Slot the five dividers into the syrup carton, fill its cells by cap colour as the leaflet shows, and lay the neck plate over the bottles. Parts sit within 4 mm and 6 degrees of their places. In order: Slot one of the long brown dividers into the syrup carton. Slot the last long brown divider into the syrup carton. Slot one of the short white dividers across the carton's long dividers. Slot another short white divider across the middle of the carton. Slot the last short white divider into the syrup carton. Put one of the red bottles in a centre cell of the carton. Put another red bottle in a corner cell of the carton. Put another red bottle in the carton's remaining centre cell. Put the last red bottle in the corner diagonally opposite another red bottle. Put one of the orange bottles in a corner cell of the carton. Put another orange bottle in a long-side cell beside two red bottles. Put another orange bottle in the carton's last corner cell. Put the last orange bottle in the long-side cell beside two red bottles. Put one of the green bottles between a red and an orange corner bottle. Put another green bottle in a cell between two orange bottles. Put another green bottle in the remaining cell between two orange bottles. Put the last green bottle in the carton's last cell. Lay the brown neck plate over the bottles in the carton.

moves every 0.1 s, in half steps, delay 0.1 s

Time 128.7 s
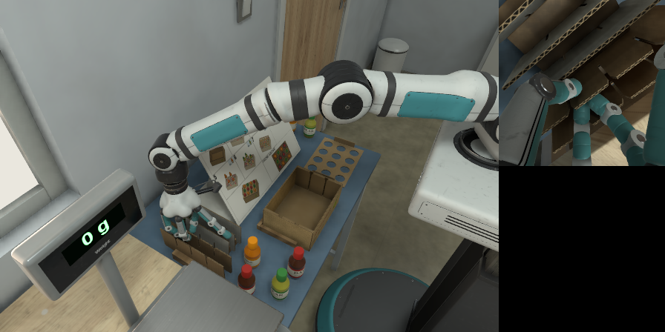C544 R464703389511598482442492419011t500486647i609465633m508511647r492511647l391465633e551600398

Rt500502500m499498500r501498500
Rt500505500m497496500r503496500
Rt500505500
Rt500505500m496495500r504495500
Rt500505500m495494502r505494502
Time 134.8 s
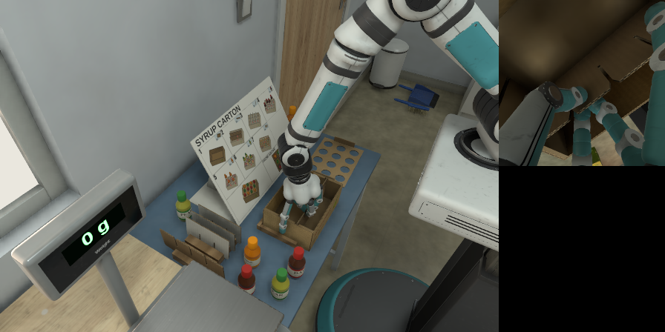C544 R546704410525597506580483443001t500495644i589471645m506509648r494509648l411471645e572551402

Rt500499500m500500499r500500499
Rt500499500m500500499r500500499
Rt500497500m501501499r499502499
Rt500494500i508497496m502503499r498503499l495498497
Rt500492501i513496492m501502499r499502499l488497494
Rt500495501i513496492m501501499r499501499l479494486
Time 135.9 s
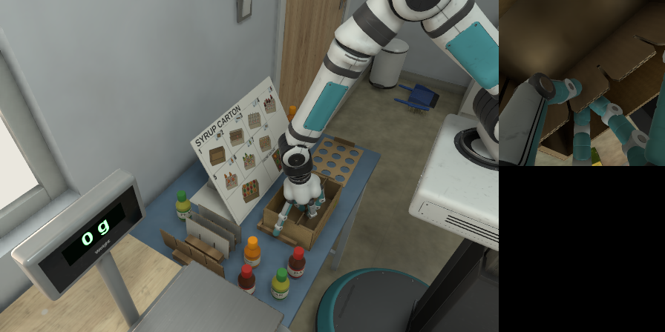C544 R546704410525597506580483443013t500486646i610464632m509512647r492512647l389464631e572550402

R502496501
R502478501r500499500
R502460501l499500499
R503462499499504502500
R499474497501508503500
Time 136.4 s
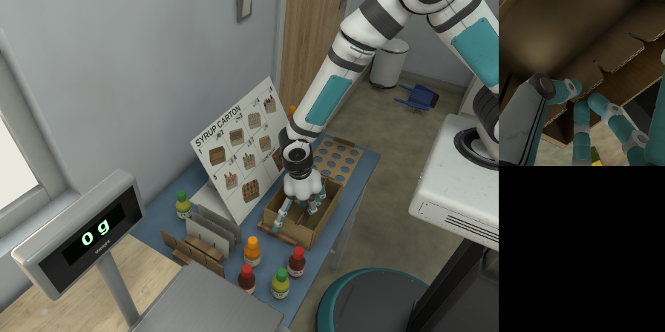C544 R546699410524597506580484442012t500486646i613463629m509512647r492511647l388464629e575548402

R485484494502518504500
R473490487504526505500
R457492479505532507500
R448492474504534509500
R441492470504536509500
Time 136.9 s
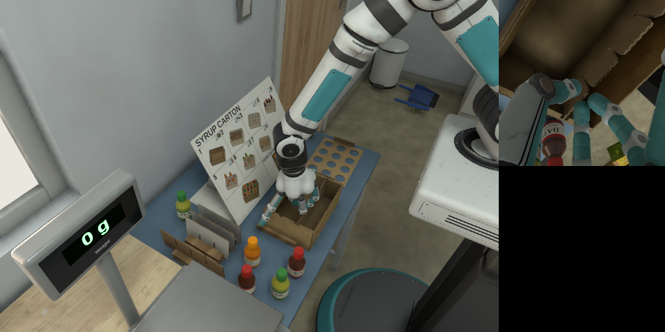C544 R539696406521598504566489426012t500486646i613463629m509512647r492511646l387464629e577546400

R437494468504536509500
R435494469504536509500
R435494469502536508500
R436494470502536508500
R436494470502536508500
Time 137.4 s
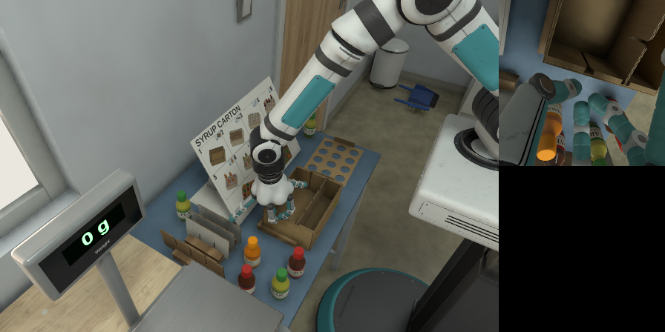C544 R521695397515599502539496408012t500486646i613463629m509512647r492511646l387464629e573550396

R438494471500536507500
R438494471500536507500
R439496469499536509500
R441496470499536509500
R443496471499536506500
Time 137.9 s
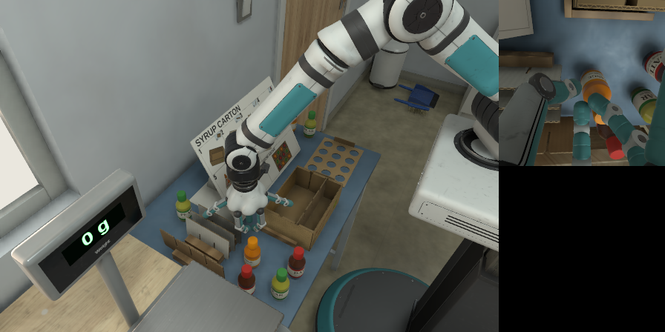C544 R504694389508600499506499400012t500486646i613463629m509512647r492511646l387464629e568555393

R441498470499536506500
R439498469498536508500
R441498470498536508500
R441498470498536508500
R442498469496536507500
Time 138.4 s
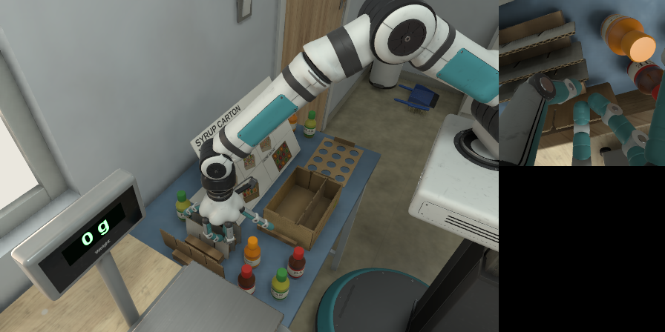C544 R487694380502600496473497404012t500486646i613463629m509512647r492511646l387464629e563563390

R446500469497536505500
R452500475497534505500
R466500483497528505500
R483498490495520504500
R496498495
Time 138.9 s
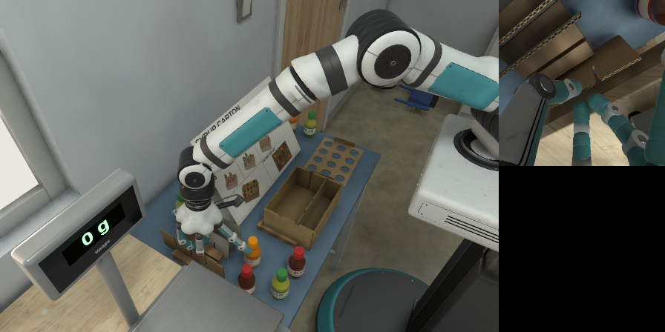C544 R474695373497600494446493416012t500486646i613463629m509512647r492511646l387464629e559571387

R500496500499502502500
hold
hold
R499508497
R499518495499500502500
R500524496
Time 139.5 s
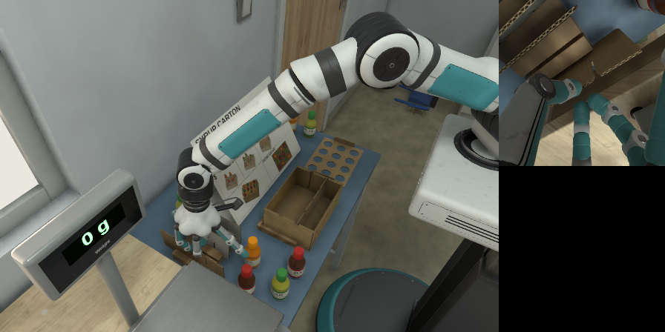C544 R473696373496600493444492418012t500486646i613463629m509512647r492511646l387464629e558573387

R501526498
R503526499
R503522502t500501500m499498500r501499500
R507514504t500505500m497496500r503496500
R506502506m497496500
